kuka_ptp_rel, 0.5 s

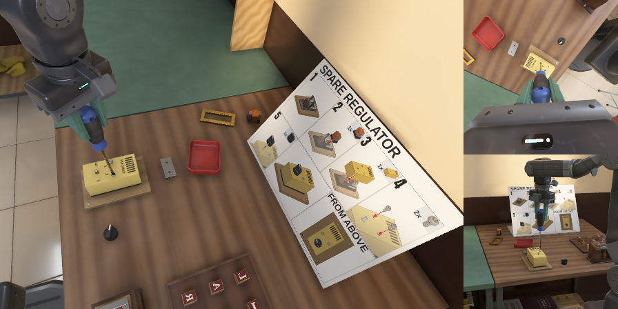R joints 49 18 77 0 84 -89, 299 -376 968, 0 1 -100, -65 76 0, 31. Torso joints 274. Camera -70 -470 1363, 52 -27 -81, -30 -95 12

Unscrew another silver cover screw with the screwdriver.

PTP_REL {A1 0.05, A2 -0.24, A3 0.29, A4 -0.08, A5 -0.16, A6 -62.22}
GRIP(22.3)
